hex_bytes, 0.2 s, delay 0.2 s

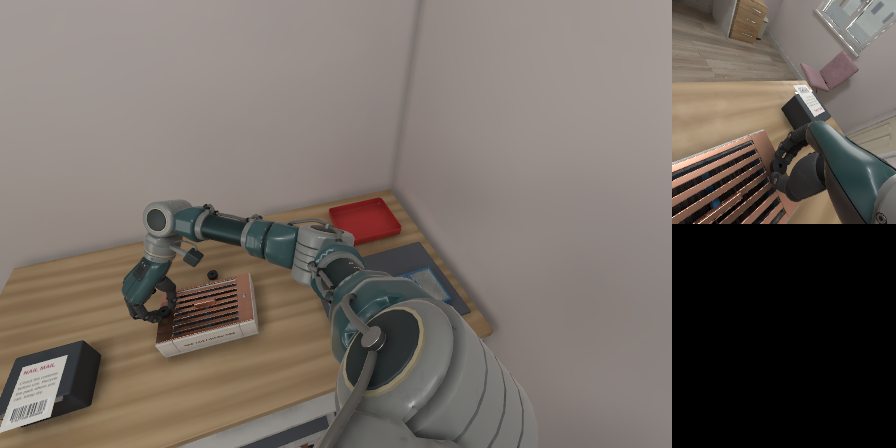R -382 610 361, 0 100 1, -65 1 -76, 18, tips 17 29 124, 24 63 126, 6 62 125, -10 41 57, -22 41 52. Base. Head -64 44. Camera 693, 0 69 72, 100 0 0

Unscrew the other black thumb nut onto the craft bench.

7FE80B80380B801315F71800800800800800800800800800800800800800800800800800800800800
